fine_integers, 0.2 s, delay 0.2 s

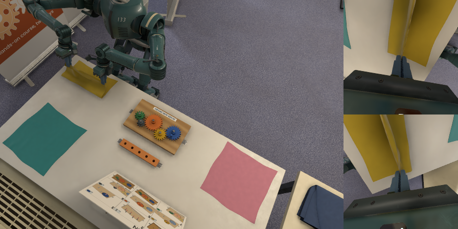R 418 -142 874, 31 0 -95, 95 -1 31, 3. L 408 105 874, 30 -1 -95, -95 -1 -30, 3. Base. Camera 857 749 1955, -40 -17 -90, -50 86 6
41834,-14231,87437,20580,20457,3304,262,40831,10462,87359,-20633,20507,-3274,292,0,0,0

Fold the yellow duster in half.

39918,-14260,84688,20367,20262,3555,437,38864,10405,84592,-20421,20310,-3568,566,-1,-11,0
